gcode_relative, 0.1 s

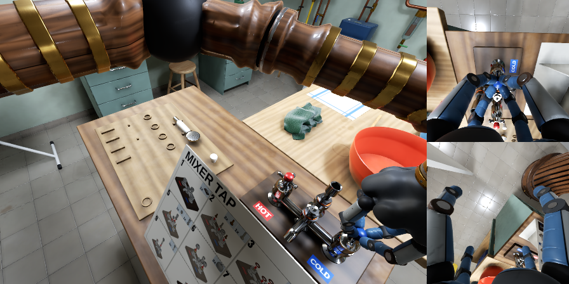R 557 -416 323, 0 0 -100, 0 100 0, 195, tips 0 -110 179, 109 0 179, 0 109 179, -109 0 179. L 798 49 161, 0 0 -100, -50 -87 0, 15, tips 0 17 178, 17 0 179, 0 -18 179, -18 -1 178. Base. Camera 439 43 569, 32 62 -71, 91 -41 4

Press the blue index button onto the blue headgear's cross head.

T2 G91 G1 X-0.7 Y0.3 Z-2.2 A0.0 B0.0 C0.0 S0.3
